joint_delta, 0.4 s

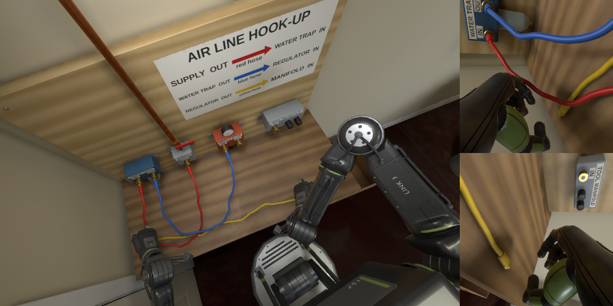R joints 97 7 -128 126 70 -111 120, 322 -174 68, -16 -67 -72, 97 -23 0, 17, tips 17 24 106, 17 70 108, 6 43 74, -10 40 66, -21 39 59. L joints 6 51 -7 113 14 -69 -4, 483 454 67, 17 63 -76, -97 26 0, 18, tips 17 -24 107, 17 -70 108, 6 -44 74, -10 -40 66, -22 -39 60. Torso joints 452. Base. Camera 287 105 854, 40 -12 -91, -49 -86 -11

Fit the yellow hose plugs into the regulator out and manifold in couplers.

R480494485488483504511500i500500500m500500500r500500500l500500500 L489492496488486519504500t500501499i500500500m500500500r500500500l500500500 B500500500
